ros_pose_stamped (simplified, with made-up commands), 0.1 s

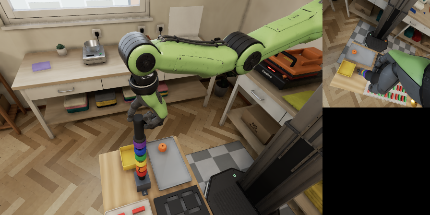R 680 -164 423, 47 -17 -87, -84 24 -49, 35, tips 16 20 124, 25 69 125, 7 71 125, -10 43 55. Base. Camera 772 172 815, -31 -65 -69, -92 38 5
pose: {position: {x: 0.6798, y: -0.1637, z: 0.4229}, orientation: {x: -0.579, y: 0.774, z: -0.213, w: 0.142}}
gripper: {position: 0.0347}
thumb: {thumb_x: 0.0162, thumb_y: 0.0200, thumb_z: 0.1245}
index: {index_x: 0.0246, index_y: 0.0689, index_z: 0.1254}
middle: {middle_x: 0.0068, middle_y: 0.0706, middle_z: 0.1249}
ring: {ring_x: -0.0100, ring_y: 0.0429, ring_z: 0.0554}
base: {forward: 0.0000, left: 0.0000, turn_left: 0.000}

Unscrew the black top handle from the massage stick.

pose: {position: {x: 0.6811, y: -0.1633, z: 0.4228}, orientation: {x: -0.579, y: 0.774, z: -0.214, w: 0.141}}
gripper: {position: 0.0387}
thumb: {thumb_x: 0.0161, thumb_y: 0.0178, thumb_z: 0.1250}
index: {index_x: 0.0244, index_y: 0.0697, index_z: 0.1253}
middle: {middle_x: 0.0068, middle_y: 0.0718, middle_z: 0.1249}
ring: {ring_x: -0.0099, ring_y: 0.0429, ring_z: 0.0553}
base: {forward: 0.0000, left: 0.0000, turn_left: 0.001}
